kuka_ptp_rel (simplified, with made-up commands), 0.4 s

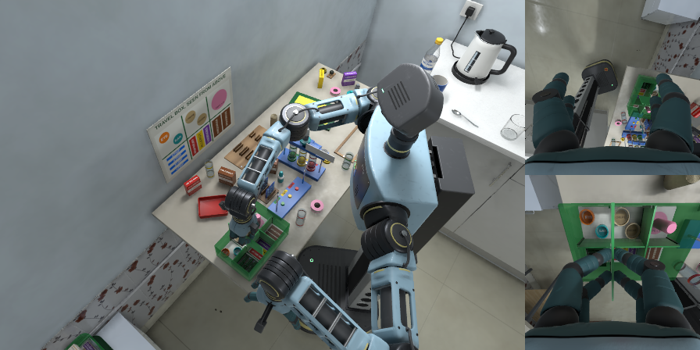R joints 89 -16 -99 55 -84 83 12, 441 147 134, -4 0 -100, -50 -86 2, 0, tips 19 -7 130, 19 8 131, -19 7 130, -19 -7 130. L joints 113 96 -85 122 -75 115 10, 322 400 319, 0 -1 -100, 94 -34 0, 112, tips 19 66 131, 19 -66 131, -19 -66 131, -19 66 131. Torso joints 819. Base. Camera 335 632 1190, 6 -57 -82, -99 -13 1

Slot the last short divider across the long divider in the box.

R: PTP_REL {A1 -2.72, A2 -1.01, A3 -2.39, A4 -1.26, A5 -1.72, A6 -2.45, A7 0.12}
L: PTP_REL {A1 -0.01, A2 -0.07, A3 -0.01, A4 -0.02, A5 0.00, A6 -0.01, A7 0.05}
